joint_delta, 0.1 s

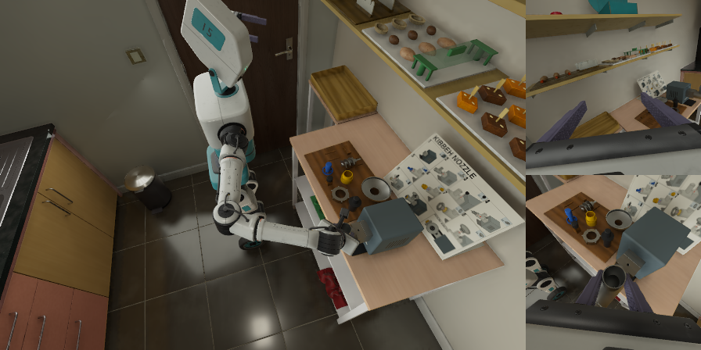R joints 70 107 -73 80 -52 74 -67, 366 -602 176, 46 34 -82, 60 -80 0, 48. L joints 43 73 52 139 -66 92 32, 279 268 523, 87 -47 -17, -48 -87 -6, 128. Torso joints 397. Base. Camera 81 -898 1075, 5 57 -82, 97 -22 -10

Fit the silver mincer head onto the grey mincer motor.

R502501497501505494495519 L499499500500499501499500
